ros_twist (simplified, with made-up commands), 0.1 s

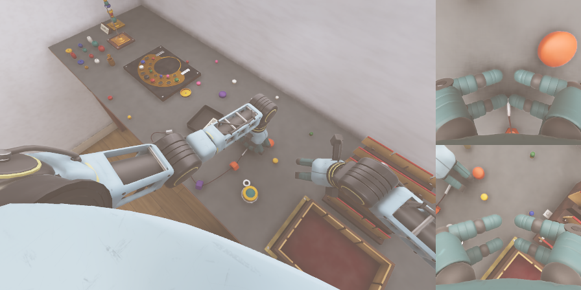R 432 -144 135, 48 15 -87, 30 -96 0, 14, tips 19 -15 109, 19 15 109, -19 15 109, -19 -15 109. L 521 50 -7, 0 1 -100, -32 -95 -1, 13, tips 19 14 109, 19 -15 109, -19 -8 107, -19 8 107. Base. Head 22 60. Camera 116 23 674, 46 19 -87, 37 -93 0

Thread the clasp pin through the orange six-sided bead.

right_twist: {linear: {x: 0.000, y: 0.000, z: 0.000}, angular: {x: 0.00, y: 0.00, z: 0.00}}
right_gripper: {position: 0.014}
right_thumb: {thumb_x: 0.000, thumb_y: 0.000, thumb_z: 0.000}
right_index: {index_x: 0.000, index_y: 0.000, index_z: 0.000}
right_middle: {middle_x: 0.000, middle_y: 0.000, middle_z: 0.000}
right_ring: {ring_x: 0.000, ring_y: 0.000, ring_z: 0.000}
left_twist: {linear: {x: -0.002, y: -0.003, z: 0.003}, angular: {x: 0.00, y: 0.00, z: 0.00}}
left_gripper: {position: 0.020}
left_thumb: {thumb_x: 0.000, thumb_y: 0.030, thumb_z: 0.000}
left_index: {index_x: 0.000, index_y: -0.030, index_z: 0.000}
left_middle: {middle_x: 0.000, middle_y: -0.022, middle_z: 0.001}
left_ring: {ring_x: 0.000, ring_y: 0.026, ring_z: 0.002}
cmd_vel: {linear: {x: 0.000, y: 0.000}, angular: {z: 0.00}}
head: {pan: 0.00, tilt: 0.00}
